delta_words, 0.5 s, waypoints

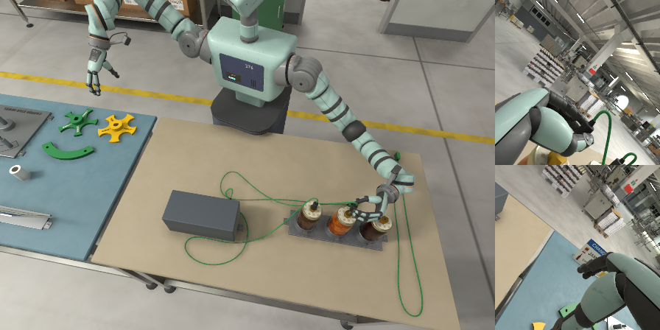R -477 599 718, 0 100 0, -43 0 -90, 81, tips 13 -10 103, 18 89 104, 3 90 105. L 332 712 312, -100 0 0, 0 1 100, 11, tips 13 -27 104, 18 -51 105, 4 -51 105. Base. Camera 916, 1 84 54, 100 -1 0

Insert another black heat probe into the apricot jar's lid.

R right 0 tipaway 0 L up 9 tipnear 8 cw 3 tipright 19 open 8t500504500i500496500m500497500 B500500500
